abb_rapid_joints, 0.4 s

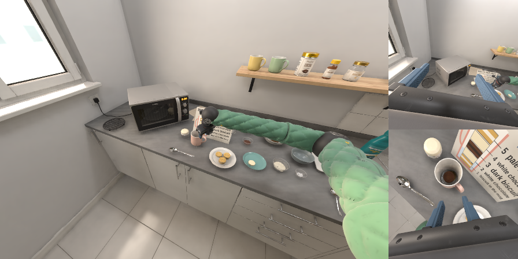R joints 70 39 -79 111 -124 82 37, 779 -74 1048, 36 8 -93, 53 -84 13, 42. L joints 25 60 43 129 -96 86 5, 515 562 1587, 93 -30 -20, -32 -94 -12, 110. Torso joints 820. Base. Head -1 38. Camera 149 2 1592, 78 -2 -62, -2 -100 0
T_ROB_R: MoveAbsJ [69.7,38.6,-78.7,110.7,-123.9,81.8,36.8], vmax, fine, tool0;
T_ROB_R: g_MoveTo 42.0;
T_ROB_L: MoveAbsJ [25.2,59.9,43.1,128.7,-95.5,86.1,4.6], vmax, fine, tool0;
T_ROB_L: g_MoveTo 110.0;
Set_torso [820.2];
Set_base [0.0,0.0,0.0];
Set_head [-1.3,37.9];

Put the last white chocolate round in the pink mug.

T_ROB_R: MoveAbsJ [63.9,47.1,-76.1,121.0,-130.8,82.0,54.9], vmax, fine, tool0;
T_ROB_R: g_MoveTo 46.0;
T_ROB_L: MoveAbsJ [25.2,59.9,43.1,128.6,-95.6,86.1,4.5], vmax, fine, tool0;
Set_head [-1.1,37.8];
